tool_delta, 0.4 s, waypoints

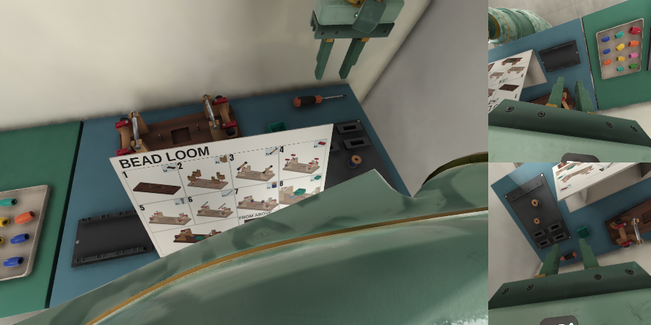R 165 282 337, 2 100 -6, -100 2 -1, 36. L -406 283 96, 3 100 -6, -95 4 32, 22. Base. Head -23 63. Camera 597, 0 89 45, 100 0 0

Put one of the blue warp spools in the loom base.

R500500499500500500500 L501499500500500500500 B508555595
